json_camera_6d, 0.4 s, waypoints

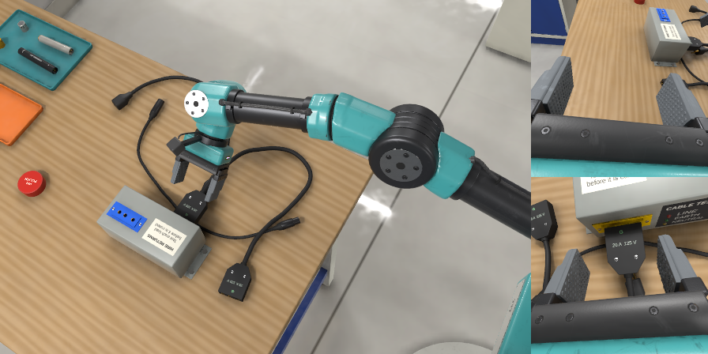R -147 18 1127, -34 89 30, -86 -42 30, 76. L -59 342 852, -80 -37 48, 57 -72 39, 94. Camera 1107, -8 -45 -89
{"right": {"position": [-0.147, 0.018, 1.127], "rotation": [-0.390, 0.157, -0.907, -0.857, -0.423, 0.295], "gripper": 0.076}, "left": {"position": [-0.059, 0.342, 0.852], "rotation": [-0.200, -0.583, -0.788, 0.573, -0.722, 0.389], "gripper": 0.094}}

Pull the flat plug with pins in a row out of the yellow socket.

{"right": {"position": [-0.162, 0.063, 1.163], "rotation": [-0.396, 0.154, -0.905, -0.853, -0.428, 0.300], "gripper": 0.076}, "left": {"position": [-0.060, 0.342, 0.852], "rotation": [-0.200, -0.583, -0.788, 0.573, -0.722, 0.389], "gripper": 0.094}}
